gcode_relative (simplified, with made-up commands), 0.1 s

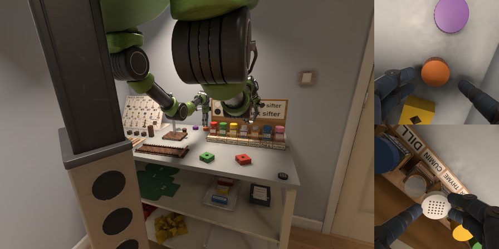R 740 117 151, -3 9 -100, -99 15 5, 33, tips 0 -28 145, 12 23 146, -12 22 146. L 725 489 58, 0 0 -100, 80 60 0, 57, tips 0 38 145, 12 -36 147, -12 -37 147. Base. Camera -159 -452 478, 57 76 -31, 79 -61 -6

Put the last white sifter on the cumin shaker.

T1 G91 G1 X13.8 Y-10.3 Z-1.2 A0.0 B0.0 C0.0 S18.4
T2 G91 G1 X-0.2 Y-0.1 Z-9.5 A0.2 B-0.4 C-1.5 S57.3
